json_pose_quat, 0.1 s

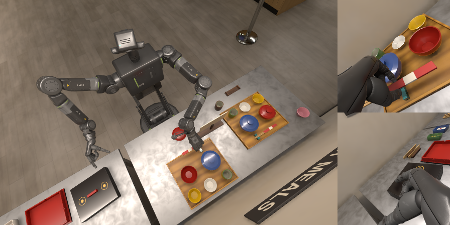R 383 -494 250, 79 34 -50, 39 -92 -1, 67, tips 15 -9 124, 15 102 125, 6 44 74, -10 40 66, -22 40 59. L 608 50 142, 2 7 -100, -100 1 -2, 6, tips 15 -32 124, 16 -60 125, 7 -45 64, -10 -41 58, -22 -41 52. Base. Camera 764 -127 1215, -40 13 -91, 51 86 -10
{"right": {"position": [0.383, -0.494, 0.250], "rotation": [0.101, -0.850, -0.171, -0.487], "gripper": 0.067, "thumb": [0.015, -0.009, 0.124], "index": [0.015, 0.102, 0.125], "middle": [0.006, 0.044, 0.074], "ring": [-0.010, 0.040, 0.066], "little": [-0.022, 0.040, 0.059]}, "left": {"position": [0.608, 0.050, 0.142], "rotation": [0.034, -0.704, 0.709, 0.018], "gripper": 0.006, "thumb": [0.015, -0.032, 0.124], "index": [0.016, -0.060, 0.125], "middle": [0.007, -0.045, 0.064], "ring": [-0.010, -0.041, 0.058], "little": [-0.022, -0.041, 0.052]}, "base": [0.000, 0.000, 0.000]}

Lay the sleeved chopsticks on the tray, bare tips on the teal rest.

{"right": {"rotation": [0.101, -0.850, -0.171, -0.488], "thumb": [0.014, -0.009, 0.124], "middle": [0.006, 0.044, 0.073], "little": [-0.021, 0.040, 0.059]}, "left": {"position": [0.621, 0.021, 0.093], "rotation": [0.035, -0.704, 0.709, 0.015], "gripper": 0.000, "thumb": [0.016, -0.038, 0.122], "index": [0.016, -0.054, 0.123], "little": [-0.021, -0.041, 0.052]}}
